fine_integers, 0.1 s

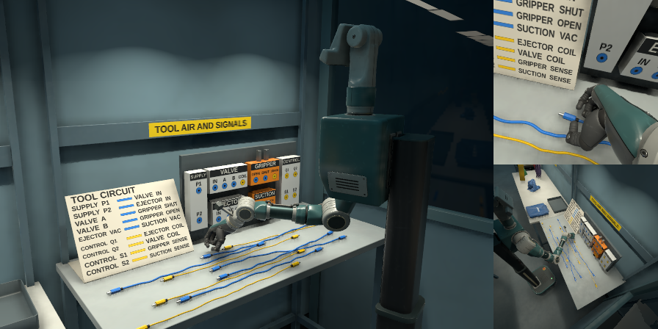R 606 -8 30, 11 46 -88, 93 -37 -8, 14, tips 17 27 106, 18 67 107, 6 43 74, -10 40 66, -21 40 60. Base. Camera -340 1050 661, 58 -79 -21, -81 -59 1
60566,-784,2964,-22998,-15262,-5093,1370,1680,2653,10607,1766,6705,10733,607,4341,7445,-968,4043,6642,-2140,3954,5976,0,0,0

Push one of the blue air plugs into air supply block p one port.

60663,-691,2637,-22999,-15262,-5090,1399,1719,2556,10598,1715,6667,10759,606,4343,7458,-973,4069,6640,-2108,3969,5993,-3,9,-1
